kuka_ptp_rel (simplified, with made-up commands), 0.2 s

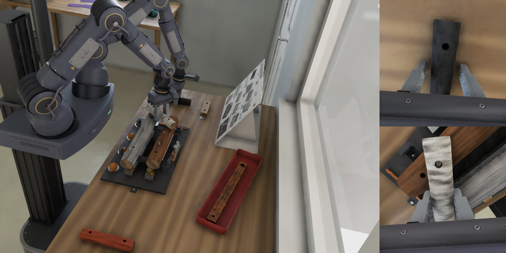R joints -49 58 -10 92 -9 44 86, 391 106 110, 0 0 -100, -59 -81 0, 33. L joints 23 43 -17 103 -12 24 -24, 389 424 4, 0 0 -100, 0 -100 0, 53. Torso joints 576. Base. Camera 686 -1027 910, -12 80 -58, 97 21 9

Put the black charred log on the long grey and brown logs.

R: PTP_REL {A1 0.09, A2 0.42, A3 0.00, A4 -0.17, A5 0.01, A6 -0.25, A7 -0.01}
R: GRIP(0.0)
L: PTP_REL {A1 -0.29, A2 -0.01, A3 -0.25, A4 0.33, A5 -0.10, A6 -0.60, A7 0.23}
L: GRIP(13.0)
